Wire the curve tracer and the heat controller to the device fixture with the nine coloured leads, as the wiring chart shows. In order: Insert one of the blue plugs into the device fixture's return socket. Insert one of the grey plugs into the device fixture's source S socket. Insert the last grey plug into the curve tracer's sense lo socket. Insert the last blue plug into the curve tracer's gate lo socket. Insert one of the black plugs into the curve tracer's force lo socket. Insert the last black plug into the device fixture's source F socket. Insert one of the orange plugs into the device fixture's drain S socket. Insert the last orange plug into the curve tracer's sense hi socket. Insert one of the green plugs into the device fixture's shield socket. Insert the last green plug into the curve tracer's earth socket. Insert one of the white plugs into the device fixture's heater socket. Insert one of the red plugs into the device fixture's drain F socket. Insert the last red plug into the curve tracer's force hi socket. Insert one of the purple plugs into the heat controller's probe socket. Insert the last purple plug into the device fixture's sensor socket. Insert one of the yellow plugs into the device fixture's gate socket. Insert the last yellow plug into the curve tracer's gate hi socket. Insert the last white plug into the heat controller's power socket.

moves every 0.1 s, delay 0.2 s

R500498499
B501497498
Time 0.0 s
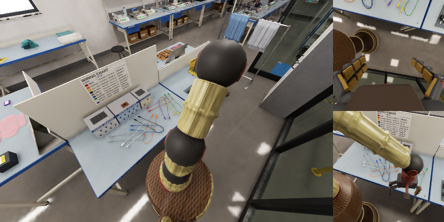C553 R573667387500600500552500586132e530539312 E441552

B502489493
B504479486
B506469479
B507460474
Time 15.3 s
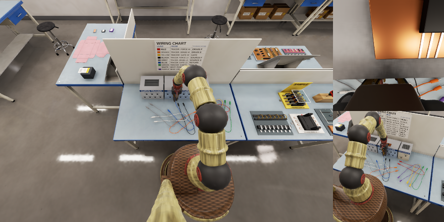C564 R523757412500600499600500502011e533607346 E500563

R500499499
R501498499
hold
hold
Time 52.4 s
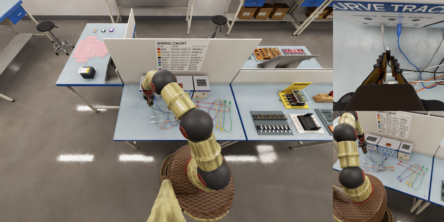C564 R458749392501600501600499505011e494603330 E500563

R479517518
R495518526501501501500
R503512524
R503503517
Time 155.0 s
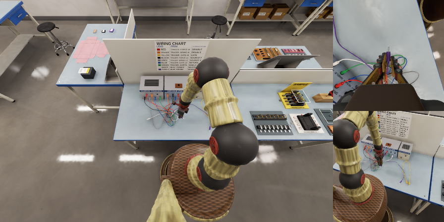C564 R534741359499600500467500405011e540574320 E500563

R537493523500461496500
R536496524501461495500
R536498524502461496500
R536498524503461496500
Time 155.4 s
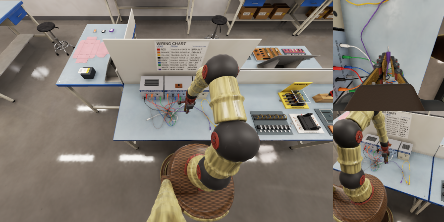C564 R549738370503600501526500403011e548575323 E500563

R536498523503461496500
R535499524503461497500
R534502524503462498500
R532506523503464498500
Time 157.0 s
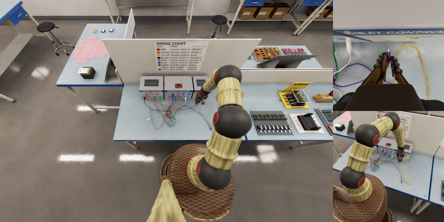C564 R578759403500599516600500503011e567601339 E500563

R499499500
R499499501500499500500
R499498505
R499497508
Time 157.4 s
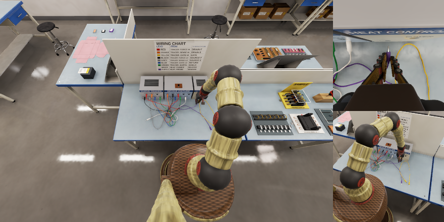C564 R578759404500599516600500503011e567601339 E500563

R500497508
R500498507
R500498507
R500498505
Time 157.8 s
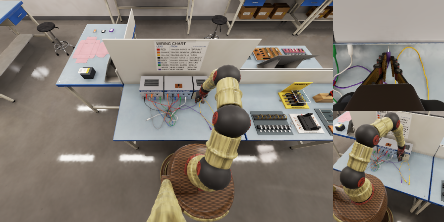C564 R578759407500599516600500504011e567602340 E500563

hold
R500498502501499500500
hold
hold
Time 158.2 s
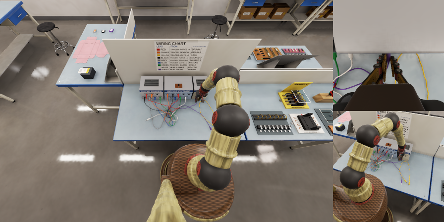C564 R578759409500599515600500504011e566603341 E500563

R500497506
R499496512
R499494515
R499493514
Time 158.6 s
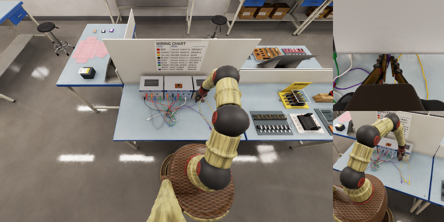C564 R578759410499599515600500504011e566604342 E500563

R500495509
R500499500
R500499498
hold
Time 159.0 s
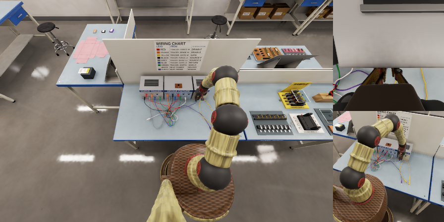C564 R578759412499599515600500504011e566604342 E500563

hold
R499498499500500500515
hold
hold
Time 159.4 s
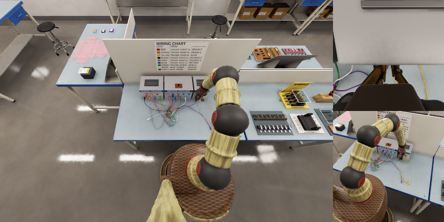C564 R578759412500599516600500504011e566604341 E500563

hold
hold
hold
hold
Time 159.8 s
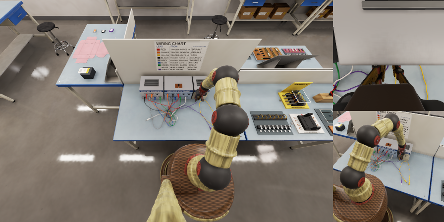C564 R578759412500599516600500504025e566604341 E500563

hold
R500493495
R500483490
R502476479500503500500
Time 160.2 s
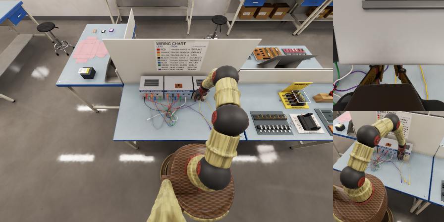C564 R578758411500599516600500504026e566603341 E500563

R505476464499509500500
R507482458498519501500
R509490463498530501500
R510496469497538501500
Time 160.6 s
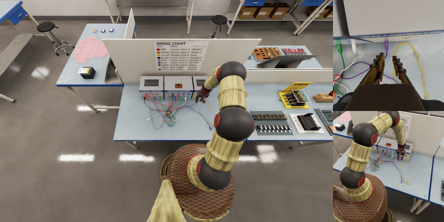C564 R580749398501599516599500489026e567591334 E500563

R510498471497542501500
R511498471497544501500
R511497470498544501500
R511498469498544502500
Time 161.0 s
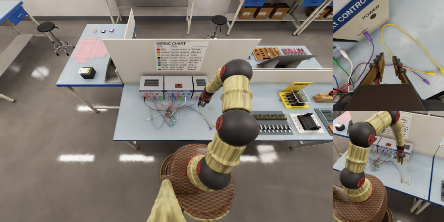C564 R584748386507599509576501435026e568587331 E500563

R511498470498543502500
R511498471499543502500
R511498471499544503500
R510498471500544503500
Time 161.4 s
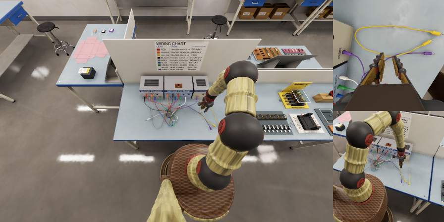C564 R589748373508600502521500402026e570585326 E500563

R510498471500543502500
R510498470500543502500
R511498471501543502500
R511499471501543502500
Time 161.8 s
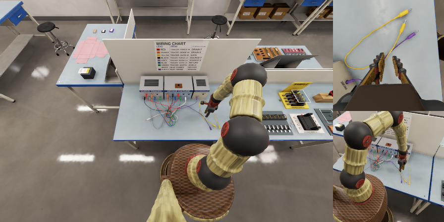C564 R594747361504600499457500410026e575583321 E500563

R510500471501543502500
R510501470501539501500
R511502468501533501500
R511504471501523500500
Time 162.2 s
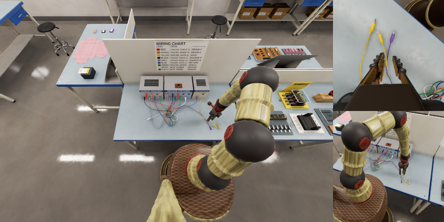C564 R598748349500600499412500453026e581581315 E500563

R508506477500511500500
R504505487500503500500
R500502494
hold
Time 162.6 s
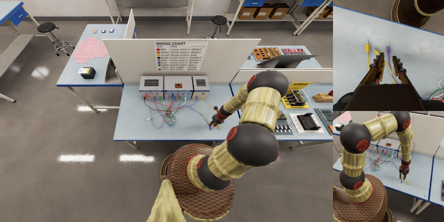C563 R602751340499600500404499473026e586582312 E500563

hold
hold
hold
R498498499
